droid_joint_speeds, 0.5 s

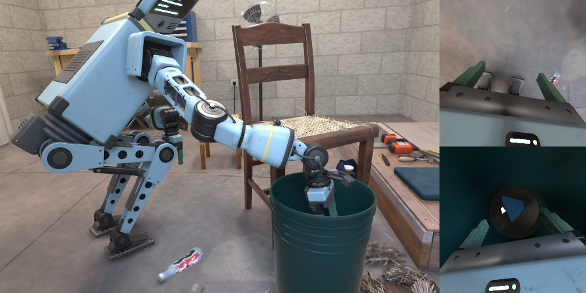R joints 35 61 14 52 60 -59 31, 366 -811 290, 9 -24 -97, -93 -36 0, 110. L joints 78 9 -89 115 31 -105 97, 298 -28 308, 0 0 -100, 0 -100 0, 110. Torso joints 19. Camera -337 -1236 782, 57 76 -30, 79 -61 -5

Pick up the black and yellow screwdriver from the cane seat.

[-0.90, 0.11, 0.99, 0.79, 0.06, -0.49, 0.30, 0.00, 0.00, 0.00, 0.00, 0.00, 0.00, 0.00, 0.00, 0.00, 0.000]
